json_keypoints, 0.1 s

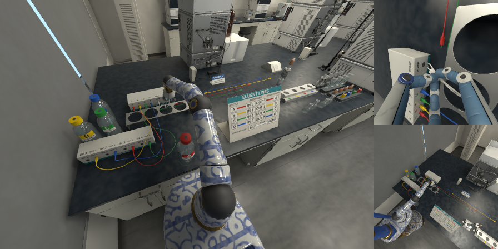R 813 -28 109, 49 -4 -87, -80 37 -47, 0, tips 0 -3 138, 10 1 143, -10 2 143. Base. Camera 13 124 717, 62 -23 -75, -35 -94 0
{"arm": {"points": [753.6, -22.7, 213.7, 820.9, -31.4, 114.2, 804.7, -23.9, 104.6], "thumb": [0.0, -3.4, 137.6], "index": [10.4, 1.1, 142.9], "middle": [-10.3, 2.0, 142.8]}, "base": [0.0, 0.0, 0.000]}

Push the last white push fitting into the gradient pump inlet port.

{"arm": {"points": [765.9, -10.3, 199.2, 846.6, -18.7, 108.8, 814.9, -13.3, 88.1], "thumb": [0.0, 7.4, 130.5], "index": [-18.9, -11.0, 118.3], "middle": [18.5, -11.0, 117.7]}, "base": [0.0, 0.2, 0.000]}
